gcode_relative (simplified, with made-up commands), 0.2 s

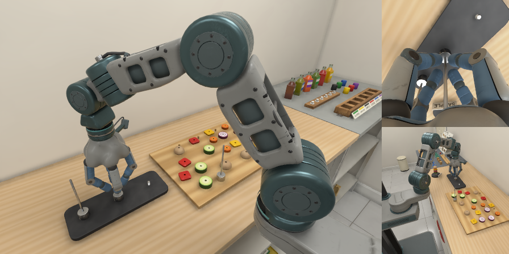R 580 242 79, 0 0 -100, -99 15 0, 21, tips 0 -20 157, 19 0 157, 0 20 157, -20 0 157. Base. Camera 115 343 516, 67 -53 -52, -62 -78 -1

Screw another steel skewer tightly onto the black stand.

G91 G1 X0.0 Y-0.3 Z-0.1 A0.2 B-0.1 C19.3 S11.6
M100 (thumb) 0.0 5.7 0.6
M100 (index) -5.6 0.0 -0.2
M100 (middle) 0.0 -5.3 -0.2
M100 (ring) 5.7 0.0 -0.4
